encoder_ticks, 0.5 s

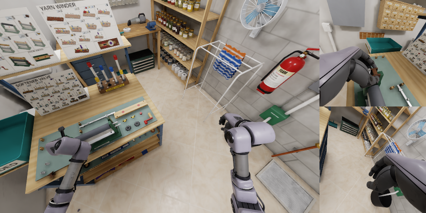R joints 13 21 126 13 -98 17, 490 -356 291, 5 -2 -100, 99 -14 5, 16, tips 15 31 124, 22 63 125, 5 62 125, -11 40 66, -27 38 59. L joints -3 32 104 -21 -92 136, 434 580 219, 59 33 -74, 49 -87 0, 22, tips 15 -28 124, 22 -66 125, 5 -66 125, -12 -43 55, -28 -40 51. Torso joints 649. Base. Head 0 55. Camera 232 0 852, 57 0 -82, 0 -100 0
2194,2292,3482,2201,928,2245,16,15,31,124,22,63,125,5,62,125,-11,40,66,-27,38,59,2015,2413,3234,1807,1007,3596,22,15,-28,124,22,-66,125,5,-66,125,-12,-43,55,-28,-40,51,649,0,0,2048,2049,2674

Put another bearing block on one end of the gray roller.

2194,2293,3483,2202,928,2245,16,15,31,125,21,62,125,5,62,126,-11,40,66,-27,38,59,2010,2386,3190,1781,1052,3611,7,16,-41,120,22,-59,124,5,-58,122,-12,-43,55,-27,-40,51,649,0,0,2048,2049,2674
